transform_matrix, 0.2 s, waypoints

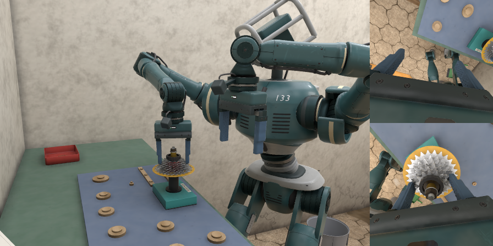R 386 -171 140, 0 1 -100, 65 -76 -1, 74. L 457 94 257, 0 -1 -100, -36 -93 1, 110. Base. Camera 1084 428 445, -77 -61 -20, -62 78 0
right matrix: 0.759 0.652 -0.004 0.386 0.652 -0.758 0.011 -0.171 0.004 -0.011 -1.000 0.140; gripper: 0.074
left matrix: 0.933 -0.359 0.004 0.457 -0.359 -0.933 -0.009 0.094 0.007 0.007 -1.000 0.257; gripper: 0.110
base: 0.000 0.000 0.000

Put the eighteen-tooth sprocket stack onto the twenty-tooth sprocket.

right gripper: 0.089
